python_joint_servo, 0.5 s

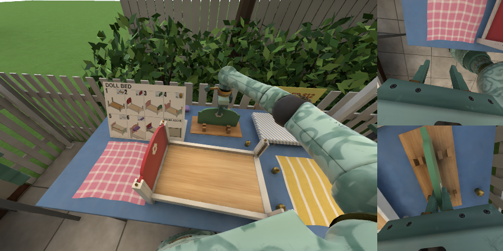R joints 79 29 -70 47 105 -106 -19, 621 -313 908, -1 0 -100, 93 -36 -1, 10. L joints 76 75 -47 131 160 -145 86, 338 333 1102, -1 1 -100, -48 -88 0, 50. Torso joints 340. Base. Head -14 47. Camera 143 -19 1376, 66 -16 -73, -24 -97 0
right.servo_j([1.376, 0.503, -1.228, 0.827, 1.833, -1.847, -0.328])
right.gripper.move(0.010)
left.servo_j([1.333, 1.304, -0.821, 2.278, 2.787, -2.537, 1.496])
left.gripper.move(0.050)
torso.move(0.340)
base.move(0.000, 0.000, 0.000)
head.move(-0.239, 0.823)

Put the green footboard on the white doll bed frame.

right.servo_j([1.458, 0.537, -1.216, 0.903, 1.936, -2.001, -0.214])
right.gripper.move(0.000)
